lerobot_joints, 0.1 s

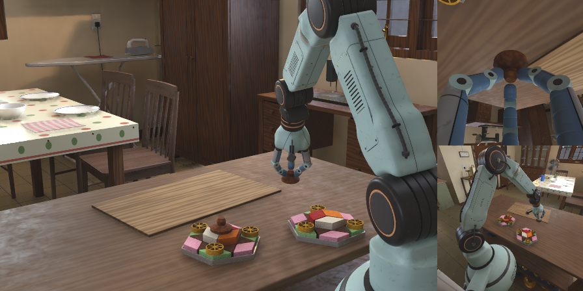R joints 128 32 107 -1 26 -34, -412 -432 111, -36 -20 -91, 0 -98 22, 18, tips 0 -18 147, 16 11 147, -12 7 145. Torso joints 154. Base. Camera 846 243 551, -78 -57 -25, -59 81 -1
{"j1.pos": 128.4, "j2.pos": 31.9, "j3.pos": 107.1, "j4.pos": -1.0, "j5.pos": 25.5, "j6.pos": -34.3, "grip.pos": 13, "thumb_x.pos": 0.0, "thumb_y.pos": -17.9, "thumb_z.pos": 146.9, "index_x.pos": 15.5, "index_y.pos": 10.8, "index_z.pos": 146.8, "middle_x.pos": -12.0, "middle_y.pos": 7.1, "middle_z.pos": 144.8, "t1.pos": 154.4, "forward.pos": 0.0, "left.pos": 0.0, "turn_left.pos": 0.0}

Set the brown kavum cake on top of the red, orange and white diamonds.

{"j1.pos": 128.5, "j2.pos": 24.5, "j3.pos": 118.5, "j4.pos": -7.3, "j5.pos": 23.5, "j6.pos": -23.0, "grip.pos": 2, "thumb_x.pos": 0.0, "thumb_y.pos": -14.2, "thumb_z.pos": 145.5, "index_x.pos": 11.9, "index_y.pos": 6.6, "index_z.pos": 145.2, "middle_x.pos": -11.9, "middle_y.pos": 7.1, "middle_z.pos": 144.8, "t1.pos": 154.3, "forward.pos": 0.0, "left.pos": 0.0, "turn_left.pos": 0.0}
